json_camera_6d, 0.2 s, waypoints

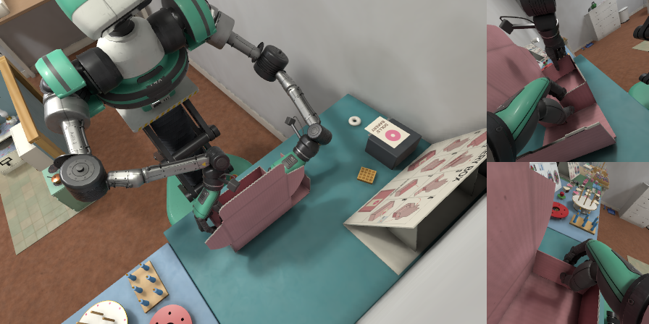R -75 195 907, 36 71 61, -78 58 -22, 13, tips 15 32 123, 23 59 124, 6 60 123, -10 41 59, -22 40 55. L 99 69 983, -17 62 76, 79 -37 49, 0, tips 16 -41 123, 24 -53 126, 7 -52 126, -10 -43 56, -22 -42 51. Camera 1633, -17 -55 -82
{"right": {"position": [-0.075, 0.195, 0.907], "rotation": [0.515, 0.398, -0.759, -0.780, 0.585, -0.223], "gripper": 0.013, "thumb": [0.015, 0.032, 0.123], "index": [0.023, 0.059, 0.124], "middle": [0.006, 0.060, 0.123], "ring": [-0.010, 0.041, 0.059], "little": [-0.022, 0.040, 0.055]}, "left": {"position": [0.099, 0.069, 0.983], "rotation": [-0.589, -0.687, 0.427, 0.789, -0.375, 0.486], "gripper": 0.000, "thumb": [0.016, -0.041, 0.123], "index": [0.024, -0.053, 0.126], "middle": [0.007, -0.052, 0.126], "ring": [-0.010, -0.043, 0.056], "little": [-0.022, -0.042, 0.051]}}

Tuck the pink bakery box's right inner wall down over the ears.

{"right": {"position": [-0.076, 0.202, 0.913], "rotation": [0.512, 0.405, -0.757, -0.781, 0.588, -0.213], "gripper": 0.000, "thumb": [0.015, 0.050, 0.117], "index": [0.023, 0.053, 0.122], "middle": [0.006, 0.055, 0.122], "ring": [-0.010, 0.042, 0.059], "little": [-0.021, 0.041, 0.053]}, "left": {"position": [0.100, 0.072, 0.988], "rotation": [-0.592, -0.686, 0.423, 0.786, -0.376, 0.491], "gripper": 0.000, "thumb": [0.019, -0.077, 0.103], "index": [0.018, -0.032, 0.115], "middle": [0.005, -0.033, 0.113], "ring": [-0.010, -0.043, 0.056], "little": [-0.021, -0.042, 0.051]}}
